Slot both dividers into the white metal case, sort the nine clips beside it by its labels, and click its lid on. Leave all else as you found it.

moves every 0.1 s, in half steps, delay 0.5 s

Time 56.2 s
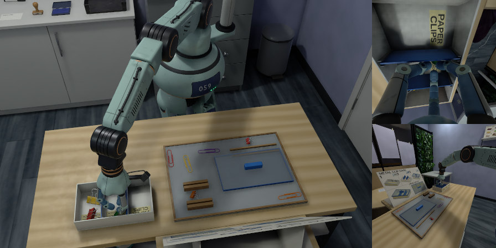C545 R447733396495599486464485408012t500486646i512507645m488507646e479647484

R505464503501496502500
R516436510503492500500
R545440527503486500500
R572464549503480500500
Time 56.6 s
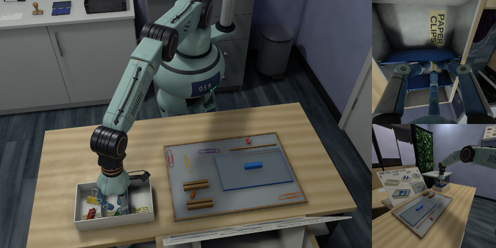C545 R447733396495599486464485408017t500483647i514508646m486508646e479647484

R587482557503478500500
R591494558506478500500
R592500560506478500500
R592500560506478500500
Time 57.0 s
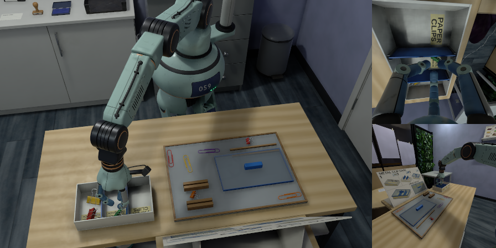C545 R449725397496599486467486407017t500483647i514509647m486508646e481641485

R592498560504478499500
R592500560504478499500
R591500558506480500500
R593500557506480500500
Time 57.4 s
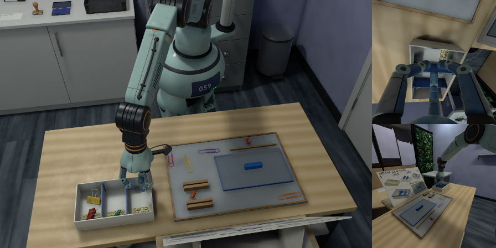C545 R466720409497599488482487402017t500483647i514509647m486508646e491621492

R593500557504478499500
R592500560504478499500
R591500558506478500500
R591500558506478500500
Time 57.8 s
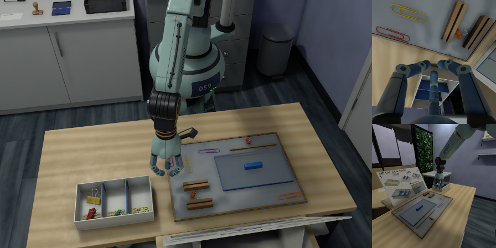C545 R487720422498599490499490401017t500483647i514509647m486508646e501609499

R592500560504478499500
R591502558504478499500t500494500i505503500m495503500
R591506558504478499500
R591512558506478500500m495503500
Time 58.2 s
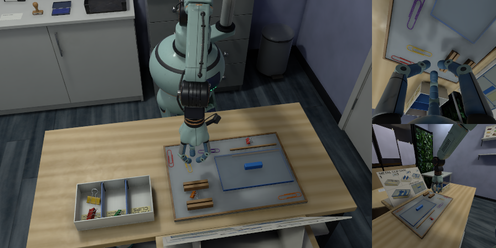C545 R507721435499600492515492401017t500483647i514509647m486508646e511601506

R591516558506478500500
R590520557504480499500
R583522552504480499500
R569522546504482499500
